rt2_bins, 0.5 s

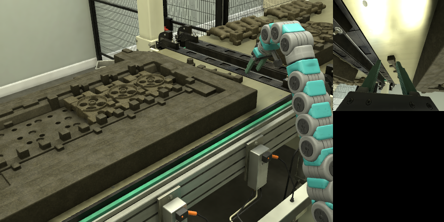R 631 -254 274, 53 -20 -83, 31 95 -4, 44. Camera -281 972 917, 68 -55 -49, -65 -76 -5

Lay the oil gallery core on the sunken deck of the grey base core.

0 167 120 129 99 107 190 115
